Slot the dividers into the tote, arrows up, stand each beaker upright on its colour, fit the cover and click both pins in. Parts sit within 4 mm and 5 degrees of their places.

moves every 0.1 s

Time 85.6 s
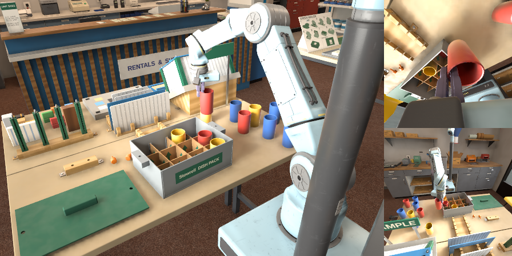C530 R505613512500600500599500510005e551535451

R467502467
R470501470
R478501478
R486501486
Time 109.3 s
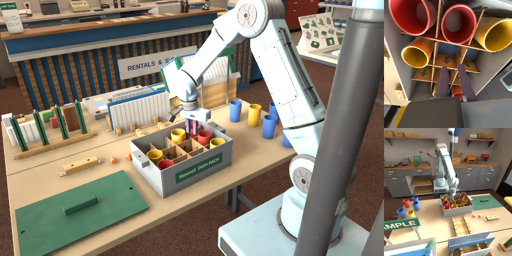C530 R498632479499600499587500450017e542527437

R534500544501503500500
R534500543500503499500
R533500543500503499500
R533500543500503500500e518511522
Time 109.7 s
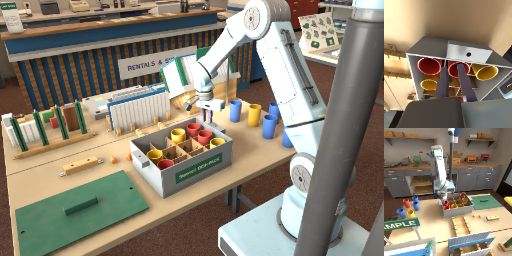C530 R513632499500600499585499447017e549530445

R534500544501504500500e520512522
R534500544501504500500
R532500543500503500500
R533500543500503500503
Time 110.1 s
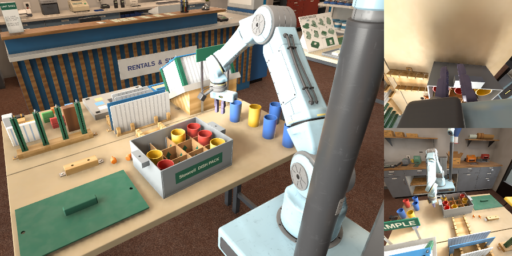C530 R527632518500600499582500442017e557536455

R534500544500504500500
R534500544501504500500
R533502543501503500500
R532503542
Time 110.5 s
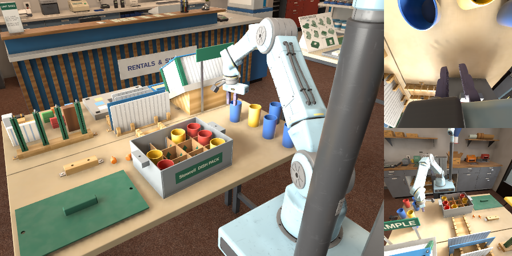C530 R540633535500600500579500438020e562546465

R532507542500502500500
R530510539
R523510530
R514507519
